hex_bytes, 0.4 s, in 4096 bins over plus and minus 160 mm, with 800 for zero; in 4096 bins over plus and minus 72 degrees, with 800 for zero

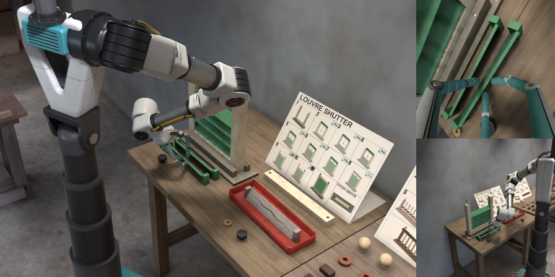R -86 1162 1574, 42 87 27, -72 50 -49, 26, tips 0 -20 199, 17 10 199, -17 9 199. Base. Camera 1206, 0 56 83, 100 0 0

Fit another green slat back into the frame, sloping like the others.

8057FF86C8087FB806D9C800800800800800800800800800800800800
